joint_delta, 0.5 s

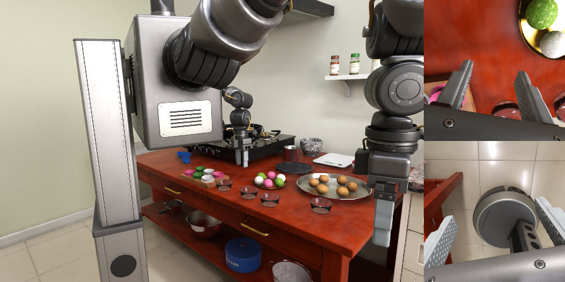R joints -18 117 -8 141 -53 -3 18, 281 -462 224, 1 1 -100, -82 -57 -1, 92. L joints 85 49 -112 113 -64 -10 -25, 429 316 85, -2 -7 -100, 5 -100 7, 51. Torso joints 794. Base. Camera -104 -727 451, 34 91 -21, 93 -36 -4

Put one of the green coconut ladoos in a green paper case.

R500501501502500499502500 L503367517355464534624500 B500500500
